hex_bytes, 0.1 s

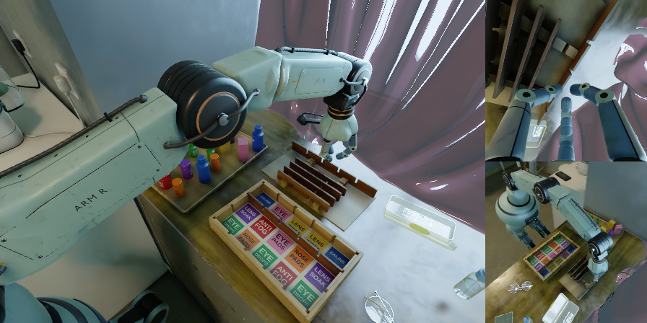R 242 497 557, 12 99 9, 74 -15 66, 15, tips 0 -16 146, 13 8 146, -13 8 146. Base. Camera 573, -2 68 73, 100 3 0

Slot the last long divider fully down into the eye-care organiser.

8077FC82C800800800E43800800800800800800800800800800800800
